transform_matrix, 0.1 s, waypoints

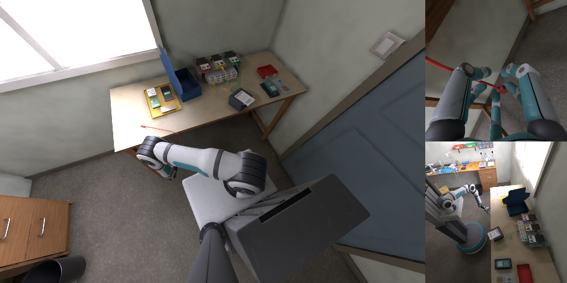R 516 161 610, 73 -57 -38, -20 36 -91, 40, tips 0 -28 147, 26 -8 146, 17 23 146, -17 23 147, -26 -9 146. Base. Camera -1 161 1610, 42 -21 -89, -44 -90 0
matrix: -0.655 -0.196 0.730 0.516 -0.740 0.363 -0.567 0.161 -0.154 -0.911 -0.383 0.610; gripper: 0.040; thumb: 0.000 -0.028 0.147; index: 0.026 -0.008 0.146; middle: 0.017 0.023 0.146; ring: -0.017 0.023 0.147; little: -0.026 -0.009 0.146
base: 0.000 0.000 0.000

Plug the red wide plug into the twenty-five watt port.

matrix: -0.653 -0.198 0.731 0.517 -0.741 0.369 -0.561 0.162 -0.159 -0.908 -0.388 0.611; gripper: 0.043; index: 0.027 -0.008 0.147; middle: 0.017 0.025 0.147; little: -0.027 -0.009 0.147
